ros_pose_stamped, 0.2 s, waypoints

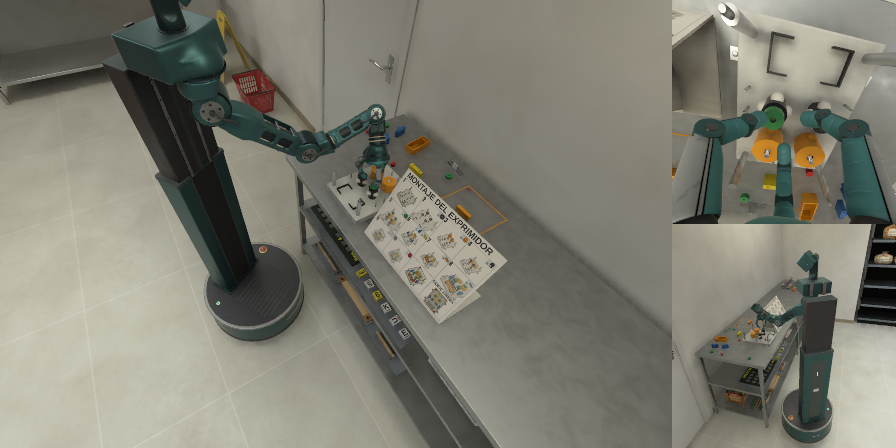R 465 337 125, 0 1 -100, -65 76 0, 45, tips 0 -32 152, 27 16 152, -26 15 152. Base. Camera 757 -550 1005, -27 55 -79, 88 48 3
pose: {position: {x: 0.4652, y: 0.3366, z: 0.1247}, orientation: {x: -0.345, y: 0.939, z: 0.003, w: 0.002}}
gripper: {position: 0.0453}
thumb: {thumb_x: 0.0000, thumb_y: -0.0316, thumb_z: 0.1519}
index: {index_x: 0.0269, index_y: 0.0155, index_z: 0.1520}
middle: {middle_x: -0.0262, middle_y: 0.0151, middle_z: 0.1523}
base: {forward: 0.0000, left: 0.0000, turn_left: 0.000}

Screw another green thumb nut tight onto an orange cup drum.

pose: {position: {x: 0.4454, y: 0.3472, z: 0.1290}, orientation: {x: -0.420, y: 0.908, z: 0.003, w: 0.001}}
gripper: {position: 0.0462}
thumb: {thumb_x: 0.0000, thumb_y: -0.0312, thumb_z: 0.1519}
index: {index_x: 0.0273, index_y: 0.0157, index_z: 0.1519}
middle: {middle_x: -0.0268, middle_y: 0.0157, middle_z: 0.1522}
base: {forward: 0.0001, left: 0.0000, turn_left: -0.001}
